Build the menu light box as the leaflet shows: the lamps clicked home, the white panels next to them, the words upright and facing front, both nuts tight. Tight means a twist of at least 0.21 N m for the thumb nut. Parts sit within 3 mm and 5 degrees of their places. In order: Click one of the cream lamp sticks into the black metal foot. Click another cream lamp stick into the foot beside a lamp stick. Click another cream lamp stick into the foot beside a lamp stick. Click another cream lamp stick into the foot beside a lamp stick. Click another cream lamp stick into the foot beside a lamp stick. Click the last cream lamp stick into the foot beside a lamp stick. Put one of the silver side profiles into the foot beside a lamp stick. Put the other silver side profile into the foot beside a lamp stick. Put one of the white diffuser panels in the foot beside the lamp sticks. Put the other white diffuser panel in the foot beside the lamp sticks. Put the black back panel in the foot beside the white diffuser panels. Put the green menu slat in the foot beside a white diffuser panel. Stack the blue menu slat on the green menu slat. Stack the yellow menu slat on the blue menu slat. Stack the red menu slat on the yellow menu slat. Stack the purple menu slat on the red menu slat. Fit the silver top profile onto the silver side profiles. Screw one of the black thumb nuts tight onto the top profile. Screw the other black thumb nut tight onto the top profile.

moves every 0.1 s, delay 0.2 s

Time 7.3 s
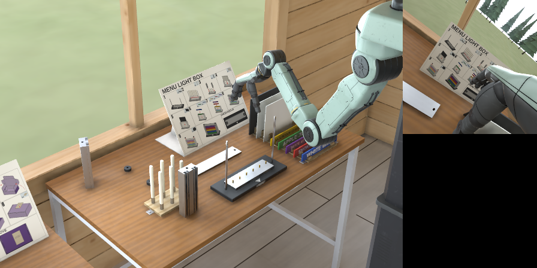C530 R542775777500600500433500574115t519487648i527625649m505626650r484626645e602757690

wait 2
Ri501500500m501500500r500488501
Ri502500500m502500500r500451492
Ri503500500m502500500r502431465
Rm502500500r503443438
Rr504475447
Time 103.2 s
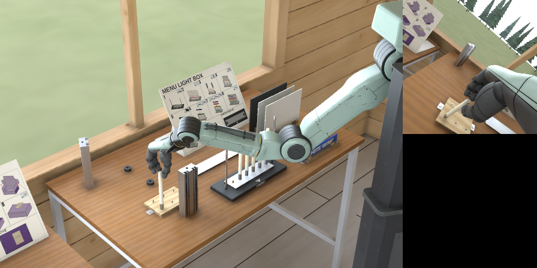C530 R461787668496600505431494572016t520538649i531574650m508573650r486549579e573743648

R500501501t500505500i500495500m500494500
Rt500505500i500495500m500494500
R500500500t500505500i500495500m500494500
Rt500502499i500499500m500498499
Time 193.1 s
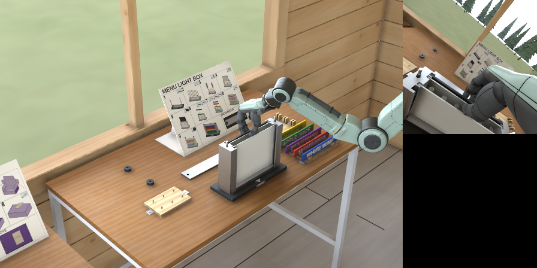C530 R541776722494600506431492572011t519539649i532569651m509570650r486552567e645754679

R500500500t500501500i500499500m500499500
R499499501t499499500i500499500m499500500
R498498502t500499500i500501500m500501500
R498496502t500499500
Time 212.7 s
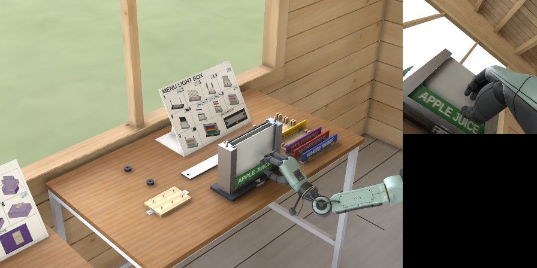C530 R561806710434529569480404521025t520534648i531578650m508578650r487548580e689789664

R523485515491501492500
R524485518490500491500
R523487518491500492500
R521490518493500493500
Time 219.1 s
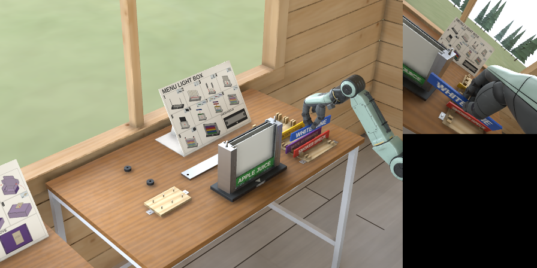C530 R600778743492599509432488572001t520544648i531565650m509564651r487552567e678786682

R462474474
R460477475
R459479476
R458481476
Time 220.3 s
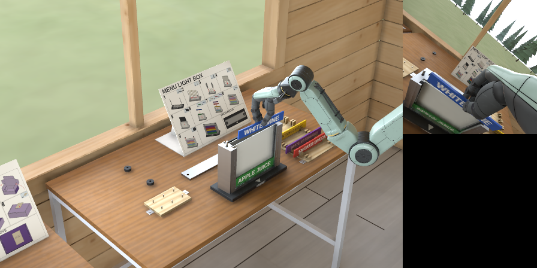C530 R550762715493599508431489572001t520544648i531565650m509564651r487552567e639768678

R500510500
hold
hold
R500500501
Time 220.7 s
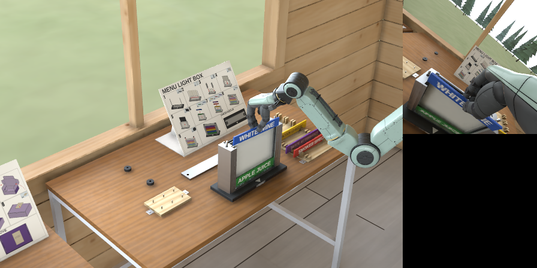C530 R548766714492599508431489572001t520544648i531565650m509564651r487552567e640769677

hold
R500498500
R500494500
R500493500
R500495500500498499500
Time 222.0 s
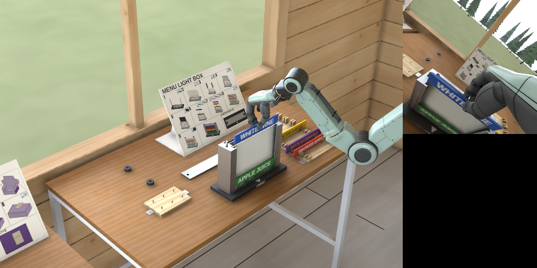C530 R548764715494600506427491568001t520544648i531565650m509564651r487552567e639767679

R500506500i498495497
R500506500
R500507500
R500507500
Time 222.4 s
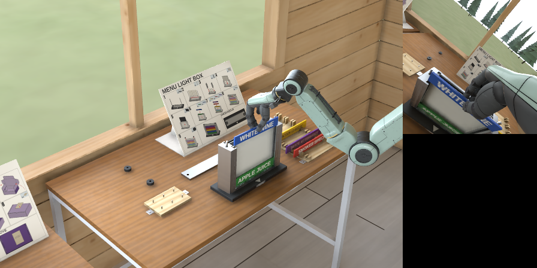C530 R548767715494600505427492568001t520544648i530565649m509564651r487552567e640768679

R501506500
hold
hold
hold
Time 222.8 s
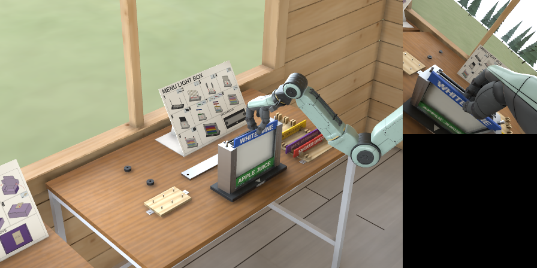C530 R548769715494600505427492568001t520544648i530565649m509564651r487552567e641769678

R500504500504500504500t501509497i499496499m499495497
R501508501508500509500t500503499i500499500m500498499
R502509499510500512500t500499500i500500499m500501500
R502507499512500513500i500501500
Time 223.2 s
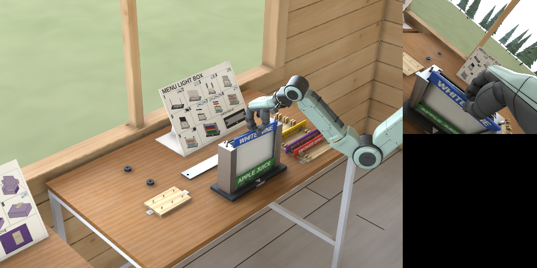C530 R548771715485598513428480567003t520543648i530566649m509564651r487552567e646773676

R502506499513501514500i500501500m500501500
R501505499514501514500t500500499i500501500m500501500
R502505499514501514500t500498500i500503500m500503500
R502505498514501514500t500498500m500504500
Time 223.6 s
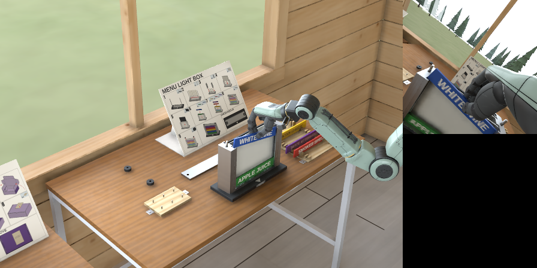C530 R548773715468590529435457562007t520540649i530567649m509565651r487552567e660781671

R502505498513501514500t500499500
R503505498513501514500t500500499
R503505498514502514500
R503505497514502513500
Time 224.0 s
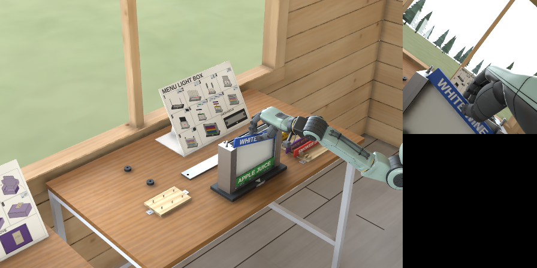C530 R549774715452575546447433552014t520537649i530570649m509569651r487552567e673786667

R502505497512501512500t500502500
R501505498511500512500
R501505498511501511500
R501505498510501510500t500502500
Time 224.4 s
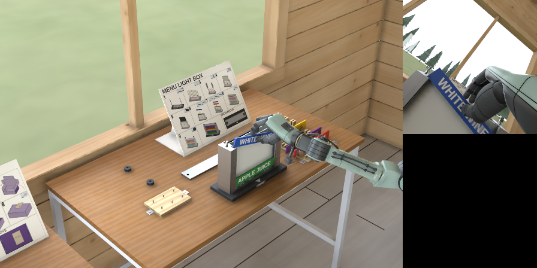C530 R550775714440552560464415538013t520538648i530570649m509569651r487552567e682788665

R501506499510501509500
R501506500510501510500
R500506500510501510500t501502499
R499507500511501510500
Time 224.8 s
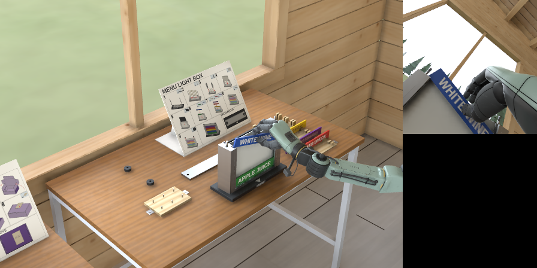C530 R551776713435536567475407527013t520538648i530570649m509569651r487552567e684789664

R499510501510501509500
R499512502508500507500i500498499
R498509502505500505500
Rt500500501
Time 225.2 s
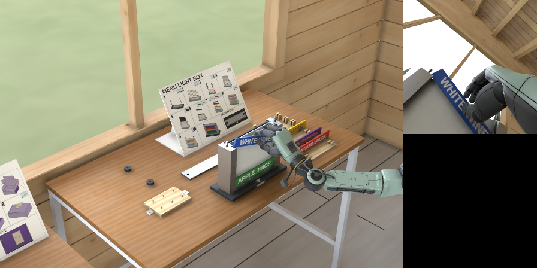C530 R551779712432518571487402513012t521540647i531572650m509569651r487552567e682788665

Ri499497499
Rt499500501i499496499
R497502504
R498509505t499500500
R499518506
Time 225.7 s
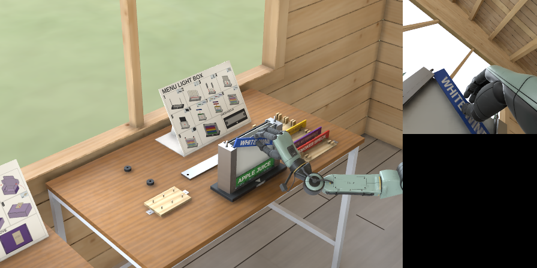C530 R551779712432516571489401512012t521540648i530571649m509569651r487552567e681788665

R499523505r500500501
R500523502i501502501m500503500r500498505
R500520500i501503501r500498505
R500514501t499498501r500498504
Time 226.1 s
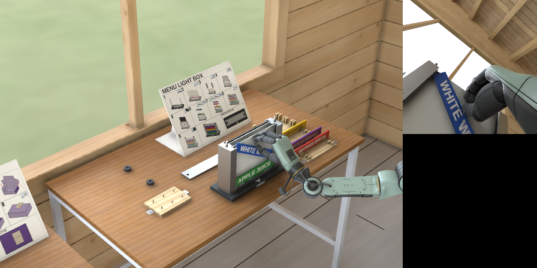C530 R551787713432516571489401512009t520541648i530568649m509570651r487552568e679788665

R500508501i500501500
R499505501t500501500
Ri499496499
Ri499495499
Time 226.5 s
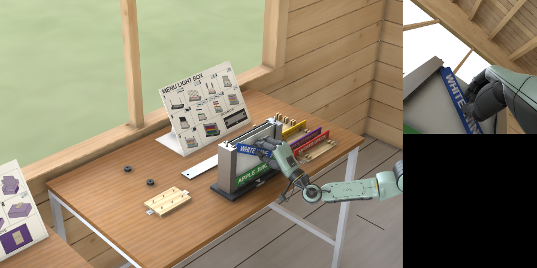C530 R552791713432515572490401511016t520539649i531575650m509572651r487549573e678788665

R498503501i499494499
R498511501i499493498
R498521501i499492498
R497529502i499489497
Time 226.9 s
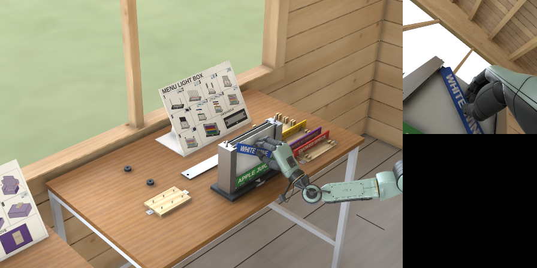C530 R552792713432514572491401511016t520540648i531577651m509572651r487549573e678787665

R496535503i499483496m500499499
R495537503i498476494m499494497
R493534504i496467492m499486495
R493530504i495460490m499480493
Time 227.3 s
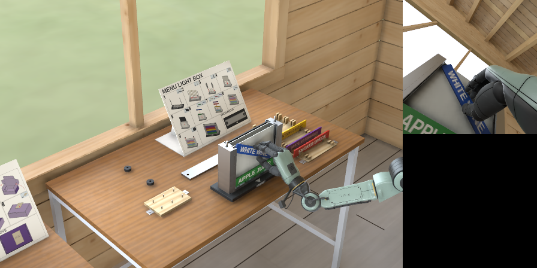C530 R553798713431510572496401509033t520540648i533596653m509588654r487549573e672786666

R493527504i494454489m499474492
Ri494450486m499471490
Ri493446483m498468489
Ri492444481m498465487
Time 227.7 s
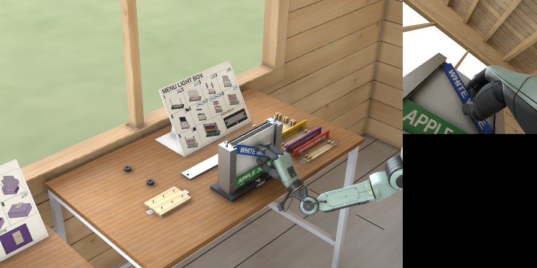C530 R553799713432508573498400509034t520540648i533597653m510590654r487549573e670785666

Rm498464485
Rt500496500i492449481m498468484r500500501
R491523502t500492500i491453483m497471484r500499504
R491517502t500489500i493458484m497474484r500499505
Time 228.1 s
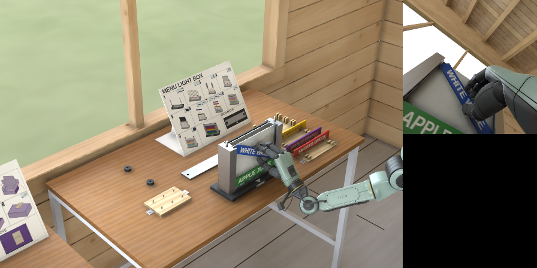C530 R553799713432507573499400509031t520540648i534593653m510586654r487549573e670785666

R493513501t500489500i497464486m499480485r500500504
R493510500t500489500i497470488m500488489r500500503
R494505498t500491500i497471490m501520508
R497505496i498474491m501523509
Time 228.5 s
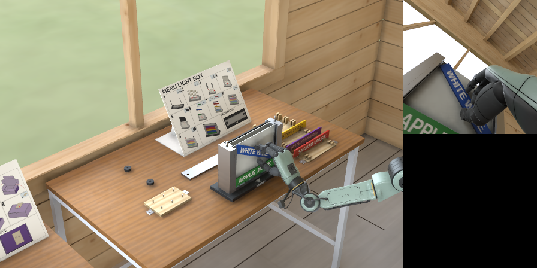C530 R553796714432511572495401511033t520524649i531586650m507567639r487548579e674787665

R499505494i498476492m501520508
R501506493499499497500i499478492
R501506492498499500500i499480493m500505502
R499505493497499503500i499481494
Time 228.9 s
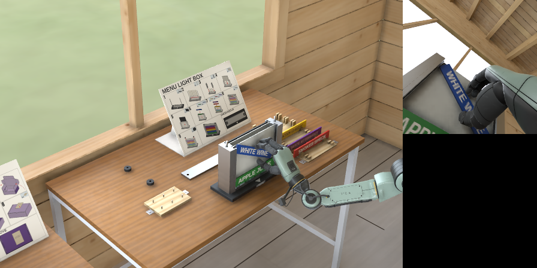C530 R553796713432514572493401513048t520521648i530585649m508590649r487548580e677787665

R498497497496500508500i501515505
R498497499495500510500i502523507
R498498499494501511500i501521505
R498497499493501512500
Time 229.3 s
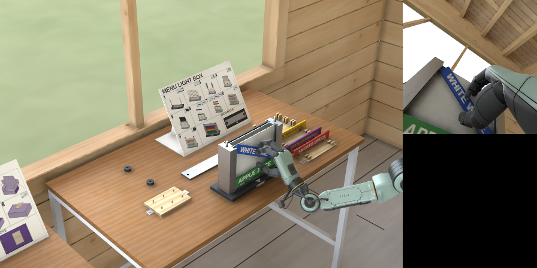C530 R552796710430511571503402519047t520520648i530581648m508592650r487548580e673786664

R497497498493501512500i500504501
R497498498494501512500
R498497498494501511500
R498498499494501510500
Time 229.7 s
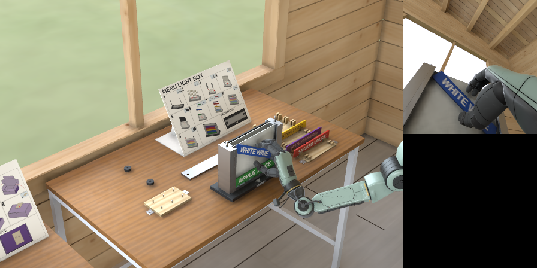C530 R551795710430504571524407529052t520520648i530591650m508592650r487548580e664783663

R498498499496501508500
R499499499497501505500
hold
R500499500
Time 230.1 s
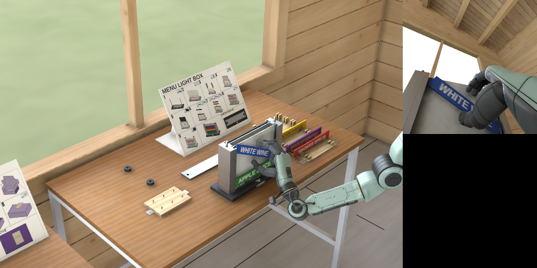C530 R551794709430501572534412534052t520520648i530591650m508592650r487548580e658781662

R500500500500500500500
hold
R500500500
hold
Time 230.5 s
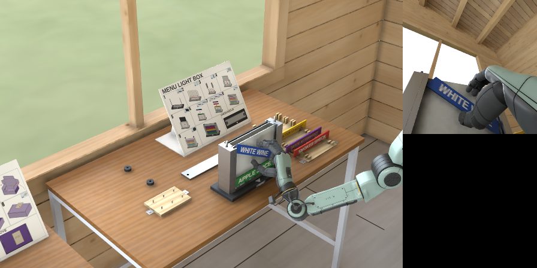C530 R551794709430501572534412534052t520520648i530591650m508592650r487548580e658781662

hold
hold
R500499500e504508500
Re508516500
Re509520500
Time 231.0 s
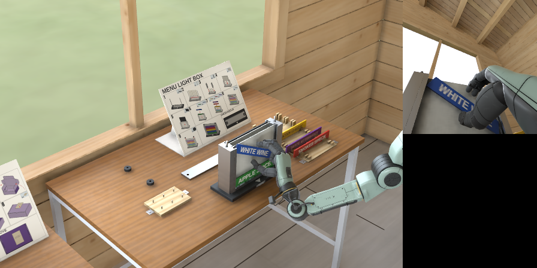C530 R551793709430501572534412534052t520520648i530591650m508592650r487548580e659782662

Re509521500
R500500500e508521500
R500500500e507519500
Re505516500
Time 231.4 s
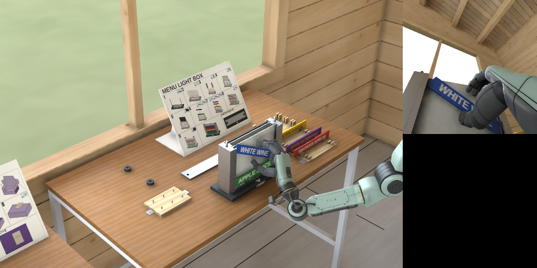C530 R551793709430501572534412534052t520520648i530591650m508592650r487548580e663791662

R501501500e503511500
Re501505500
R500500500
hold
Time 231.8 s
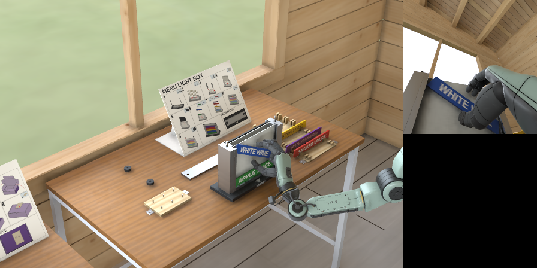C530 R551794709430501572534412534052t520520648i530591650m508592650r487548580e665796662

hold
R497501503501501502500t500503500i500497500m500498500
R495501506501502503500t500505500i500494500m500495500
R494501506501502503500t500505500i500494500
R495500505501502502500t500504500i500494500m500495500
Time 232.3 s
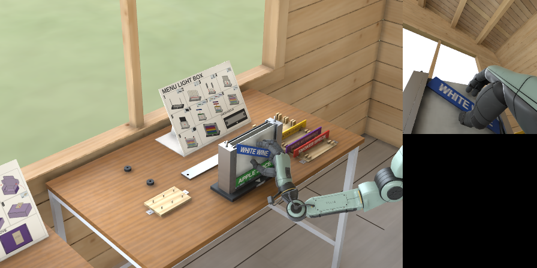C530 R550794711431499573536413533047t520523648i530588650m508589650r487548580e661794663

R497500503501501501500t500504500i500494500m500495500
Ri500494500m500495500
Rt500504500i500494500m500495500
Rt500505500i500498499m500495500
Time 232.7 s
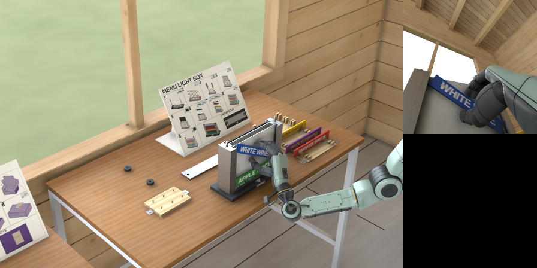C530 R549794712432496573539413531036t519526649i531580650m508582650r487548580e658793663

Ri500499499m500495500
Rt500506500m500500501
Rt500506500i500501500m500501500
Rt500506500
